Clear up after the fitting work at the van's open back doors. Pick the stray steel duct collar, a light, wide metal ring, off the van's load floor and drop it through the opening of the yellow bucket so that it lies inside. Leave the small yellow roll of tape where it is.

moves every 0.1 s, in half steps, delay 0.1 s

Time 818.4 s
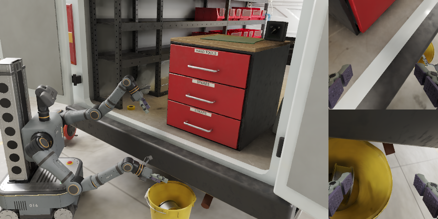C521 R509732579588547503533444424106e385741575 L481657662558581492500490401106e394670679

hold
hold
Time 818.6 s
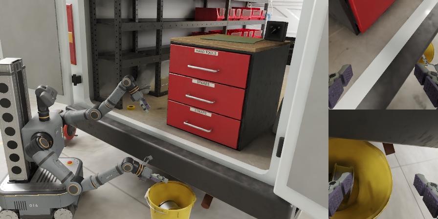C521 R509732579588547503533444424106e385741575 L481657662558581492500490401106e394670679

done
